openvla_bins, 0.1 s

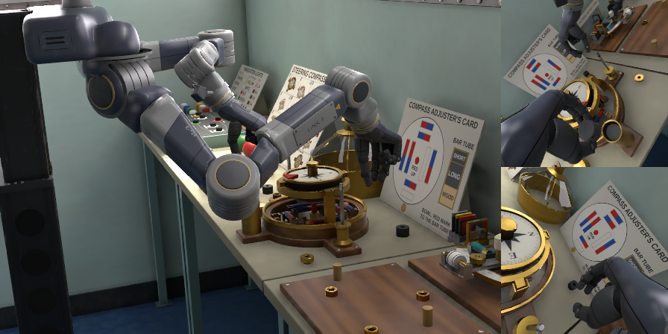R 253 21 1529, 6 96 26, 62 -24 75, 21, tips 15 29 124, 23 65 126, 6 65 125, -10 40 66, -22 39 60. L 1 -13 1632, 6 96 27, -99 2 14, 28, tips 15 -25 124, 24 -67 125, 7 -68 125, -10 -43 56, -22 -42 51. Base. Camera 588, -6 -96 -26

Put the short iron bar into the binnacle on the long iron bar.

128 128 128 128 128 128 56 128 128 128 128 128 128 128 128 128 128 128 128 128 128 128 127 135 125 128 133 130 34 128 128 128 128 128 128 128 128 128 128 128 128 128 128 128 128 128 128
